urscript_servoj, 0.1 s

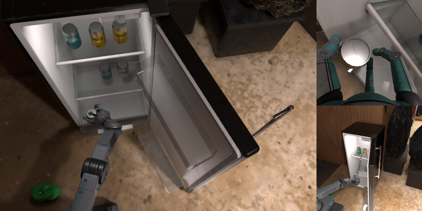R joints -67 94 39 72 47 -41, 210 772 186, -39 72 -57, 87 49 1, 59, tips 0 -79 146, 13 10 145, -15 10 146. Torso joints 20. Camera 385 116 1837, 11 35 -93, 98 -18 5
servoj([-1.1726, 1.6427, 0.6851, 1.2578, 0.8171, -0.7161])
rq_move(149)
set_thumb([0.000, -0.079, 0.146])
set_index([0.013, 0.010, 0.145])
set_middle([-0.015, 0.010, 0.146])
set_torso([0.020])

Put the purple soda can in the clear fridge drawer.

servoj([-1.1680, 1.5065, 0.8837, 1.3288, 0.8152, -0.8111])
rq_move(18)
set_thumb([0.000, -0.086, 0.146])
set_index([0.065, 0.037, 0.147])
set_middle([-0.063, 0.037, 0.147])
